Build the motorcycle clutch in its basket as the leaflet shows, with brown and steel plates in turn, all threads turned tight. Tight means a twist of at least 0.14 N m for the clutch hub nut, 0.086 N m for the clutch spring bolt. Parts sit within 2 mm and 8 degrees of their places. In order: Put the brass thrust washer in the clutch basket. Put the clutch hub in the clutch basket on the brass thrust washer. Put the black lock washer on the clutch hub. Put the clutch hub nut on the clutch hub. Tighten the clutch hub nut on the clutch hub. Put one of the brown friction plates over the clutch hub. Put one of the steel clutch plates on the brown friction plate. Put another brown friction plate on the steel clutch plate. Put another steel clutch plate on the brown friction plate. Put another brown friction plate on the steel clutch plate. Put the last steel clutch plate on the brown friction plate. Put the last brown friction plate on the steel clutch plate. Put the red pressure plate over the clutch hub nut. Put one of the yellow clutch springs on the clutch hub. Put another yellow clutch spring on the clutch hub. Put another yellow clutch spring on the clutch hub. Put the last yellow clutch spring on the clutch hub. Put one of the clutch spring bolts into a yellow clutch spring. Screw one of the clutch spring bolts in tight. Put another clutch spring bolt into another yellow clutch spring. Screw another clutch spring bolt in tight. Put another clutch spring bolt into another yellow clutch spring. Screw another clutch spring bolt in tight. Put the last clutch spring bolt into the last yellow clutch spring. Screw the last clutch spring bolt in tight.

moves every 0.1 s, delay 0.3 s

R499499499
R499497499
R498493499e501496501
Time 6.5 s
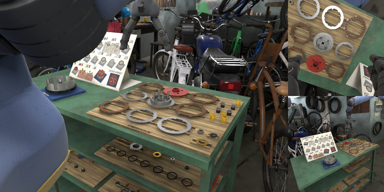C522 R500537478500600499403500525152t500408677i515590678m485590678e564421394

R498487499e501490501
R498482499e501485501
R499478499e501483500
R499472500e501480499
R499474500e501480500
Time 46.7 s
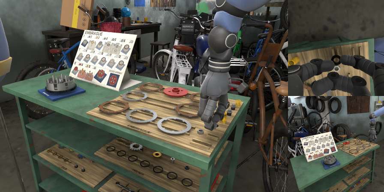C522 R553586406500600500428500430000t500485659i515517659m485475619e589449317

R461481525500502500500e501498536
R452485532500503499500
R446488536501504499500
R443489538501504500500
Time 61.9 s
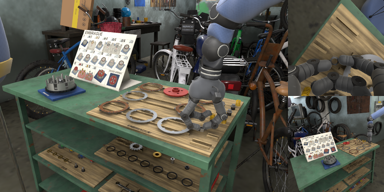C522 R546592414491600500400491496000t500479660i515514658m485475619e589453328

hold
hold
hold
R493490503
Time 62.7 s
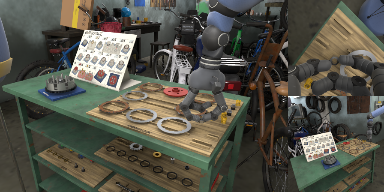C522 R544585415491600500400491496000t500479660i515514658m485475619e589451325

R449487533499496499500
R445489534500495500500
R445490534500495500500e487496561
R445492534500496500500e484496564
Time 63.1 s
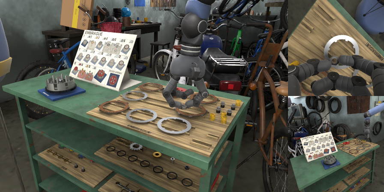C522 R526577427493600499401493491000t500479660i515514658m485475619e588448346

R444493535501496500500e480497563
R444495535501495500500e476500562
R445496535500495500500e474499561
R444495535500496500500e470500560
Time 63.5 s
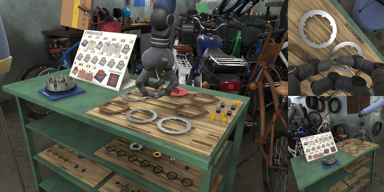C522 R507574440493600499401493486000t500479660i515514658m485475619e583447367

R444495535501496500500e467500557
R444496534501495500500e464501555
R445496534501495500500
R445496535501496500500
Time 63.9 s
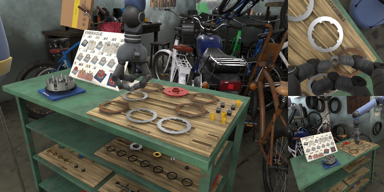C522 R483573455493600498402493479000t500479660i515514658m485475619e571446394

R444496535501496500500e458502548
R444496535501495500500e454501545
R444496535501495500500e454501543
R445498534500496500500e452503540
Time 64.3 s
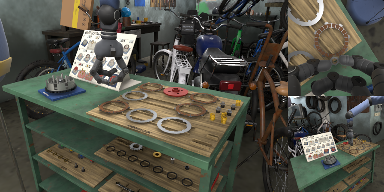C522 R461572470494600498404494473000t500479660i515514658m485475619e554447418

R445495536501496500500
R445500533501495499500
R445498534501495499500
R446498534501496500500e447502529
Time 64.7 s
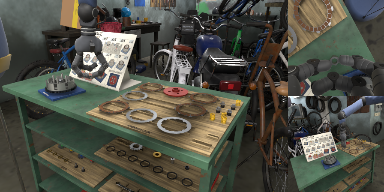C522 R438571485494600498406494466000t500479660i515514658m485475619e534446437

R447499533501496500500
R452500530
R458501526501498500500
R466503521
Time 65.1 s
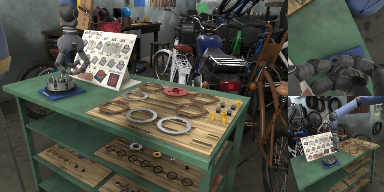C522 R415571500495600497408494460000t500479660i515514658m485475619e511447451

R473503517
R481504511
R488505507
hold
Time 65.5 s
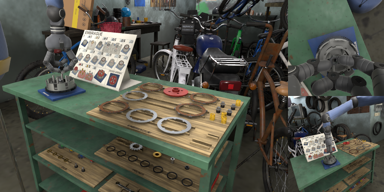C522 R399573510495600497409495458000t500479660i515514658m485475619e491449459

hold
hold
R499499499
R499500499
